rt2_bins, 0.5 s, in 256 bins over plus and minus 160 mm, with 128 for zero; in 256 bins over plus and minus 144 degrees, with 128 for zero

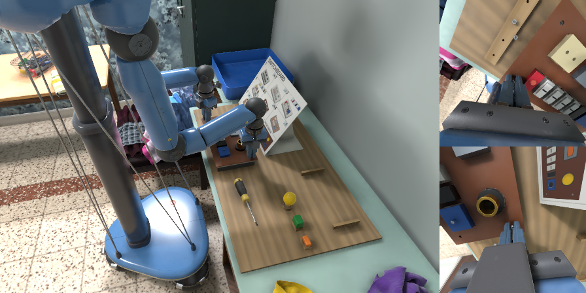R 428 -127 868, 0 0 -100, 100 -5 0, 7. L 305 140 867, 0 0 -100, 43 -90 0, 8. Base. Camera 111 -872 1681, 18 70 -69, 97 -24 0

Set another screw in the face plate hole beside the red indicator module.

0 128 127 128 128 128 75 242 128 128 128 128 128 111 242 128 128 128
